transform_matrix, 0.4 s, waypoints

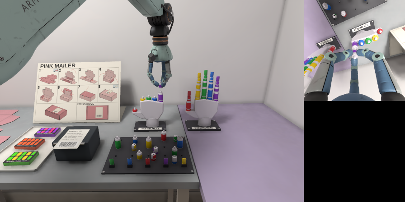R 614 61 204, 1 0 -100, 37 93 0, 12, tips 0 -13 146, 12 8 146, -13 7 146. Base. Camera -16 -276 400, 80 48 -36, 51 -86 -3
matrix: -0.930 0.367 0.007 0.614 0.367 0.930 0.001 0.061 -0.006 0.004 -1.000 0.204; gripper: 0.012; thumb: 0.000 -0.013 0.146; index: 0.012 0.008 0.146; middle: -0.013 0.007 0.146
base: 0.000 0.000 0.000

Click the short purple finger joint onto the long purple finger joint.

matrix: -0.930 0.367 0.009 0.614 0.367 0.930 0.001 0.061 -0.008 0.005 -1.000 0.198; gripper: 0.000; thumb: 0.000 0.000 0.139; index: -0.005 -0.002 0.135; middle: 0.004 -0.003 0.136
